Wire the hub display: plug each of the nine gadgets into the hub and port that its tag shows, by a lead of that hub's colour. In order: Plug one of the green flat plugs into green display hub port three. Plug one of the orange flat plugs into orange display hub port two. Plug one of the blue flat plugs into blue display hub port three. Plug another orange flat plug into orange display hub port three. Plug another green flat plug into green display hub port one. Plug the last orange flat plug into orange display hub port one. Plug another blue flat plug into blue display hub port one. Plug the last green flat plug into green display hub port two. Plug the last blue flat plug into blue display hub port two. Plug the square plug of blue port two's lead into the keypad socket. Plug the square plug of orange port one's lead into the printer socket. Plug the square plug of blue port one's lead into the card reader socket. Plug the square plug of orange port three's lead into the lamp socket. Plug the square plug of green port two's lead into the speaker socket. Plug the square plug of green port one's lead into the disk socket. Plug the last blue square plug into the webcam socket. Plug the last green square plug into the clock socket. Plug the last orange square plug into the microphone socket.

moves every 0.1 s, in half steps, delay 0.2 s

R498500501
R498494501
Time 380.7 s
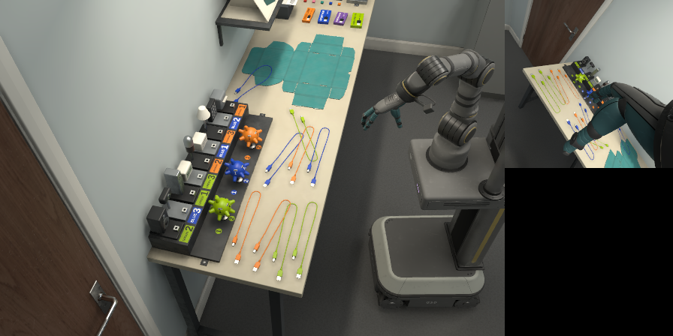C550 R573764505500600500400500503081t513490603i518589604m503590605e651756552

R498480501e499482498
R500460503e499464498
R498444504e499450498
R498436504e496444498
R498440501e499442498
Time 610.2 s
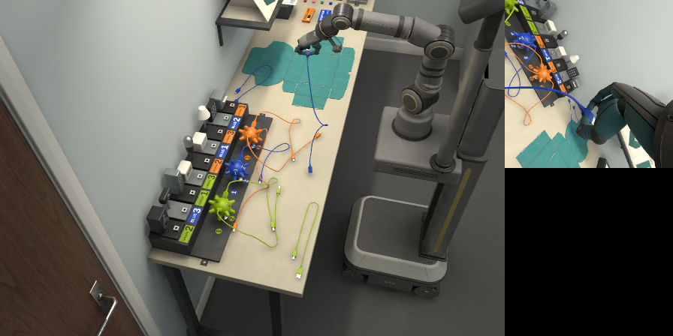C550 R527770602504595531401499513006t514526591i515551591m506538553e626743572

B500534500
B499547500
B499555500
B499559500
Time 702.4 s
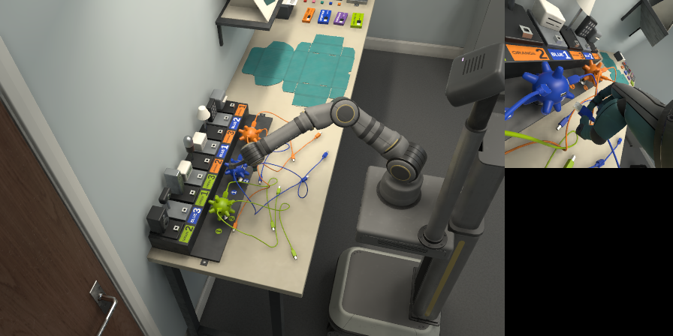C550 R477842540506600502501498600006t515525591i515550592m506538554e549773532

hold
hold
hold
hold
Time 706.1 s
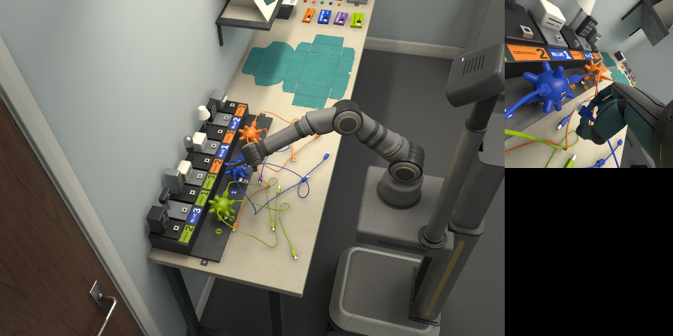C550 R477842540506600502500498600006t515525591i515550592m506538554e549767520

hold
R502498503
R504498505 B501502500
R507498507 B502503500
R509500509 B503504500
R513500511 B504505500
R515500514 B505506500
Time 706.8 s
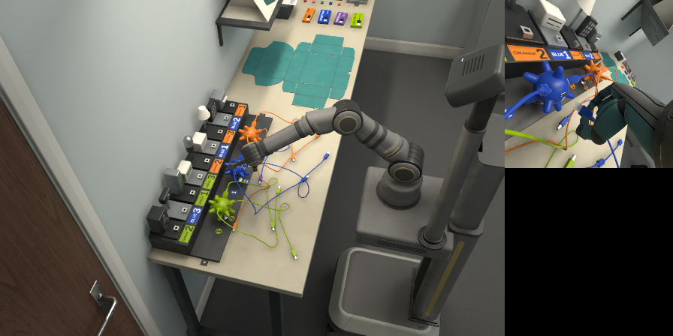C550 R476842540506600502500498600006t515525591i515550592m506538554e549767519

R517500513 B505507500
R519500516 B506508500
R523498518 B506509500
R524498520 B507510500
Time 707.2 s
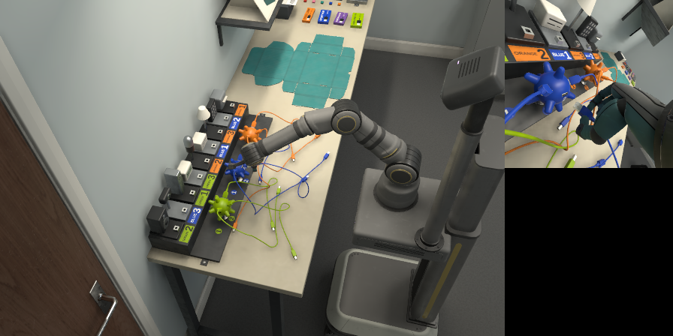C550 R476843540506600502500498600006t515525591i515550592m506538554e548765518

R526500523 B507511500
R526498523 B508511500
R530500525 B509512499
R532500526 B509513499
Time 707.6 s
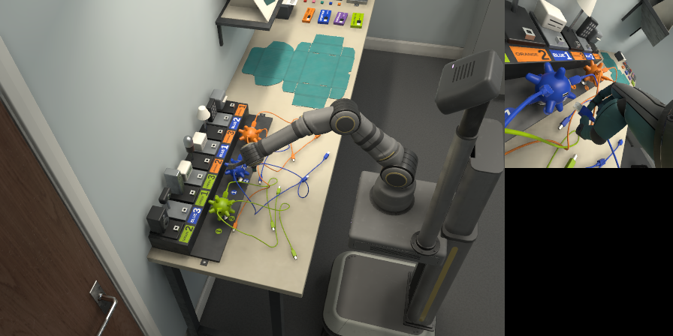C550 R476842540506600502500498600006t515525591i515550592m506538554e547763516

R534500527 B509513500
R534498527 B509513500
R536498529 B510513500
R536500529 B510514500
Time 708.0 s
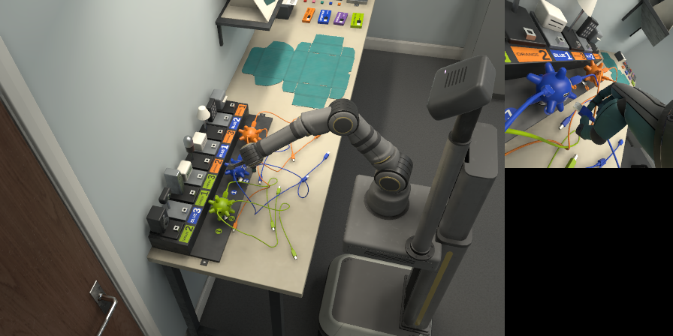C550 R476842540506600502501498600006t515525591i515550592m506538554e545760513

R536500529 B510514500
R537500530 B510514500
R537498530 B510514500
R537498530 B510514500
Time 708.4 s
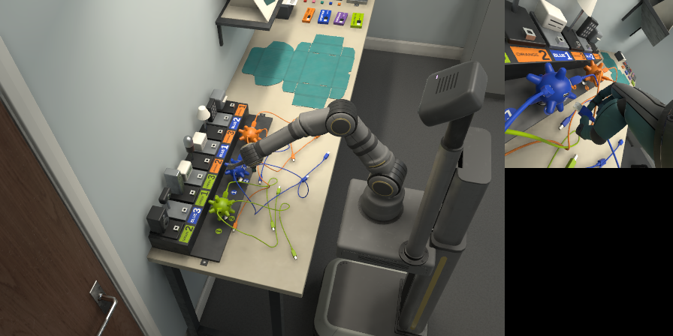C550 R476842540506600502501498600006t515525591i515550592m506538554e543757509

R537500527 B510514500
R536500529 B510514500
R536500529 B510514499
R533498528 B509513499
